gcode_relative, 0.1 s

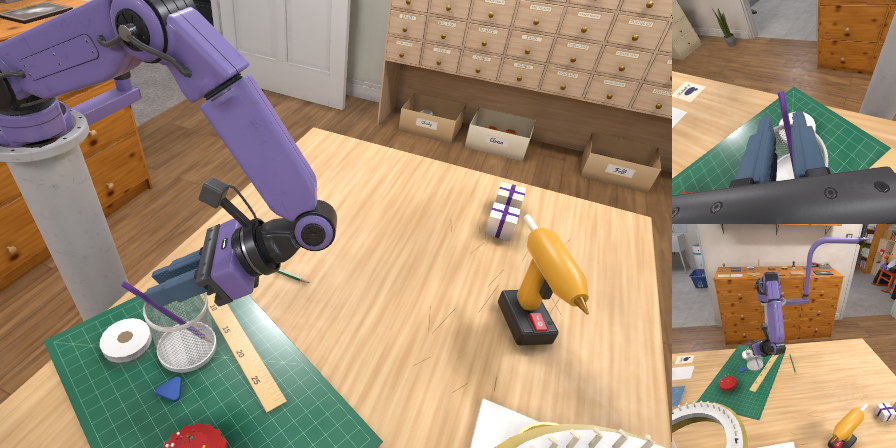R 402 -148 132, -78 -44 -45, -49 87 0, 20. Camera 760 -424 577, -31 71 -64, 90 43 4

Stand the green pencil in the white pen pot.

G91 G1 X13.4 Y13.2 Z3.6 A0.7 B-1.9 C-1.5 S19.8
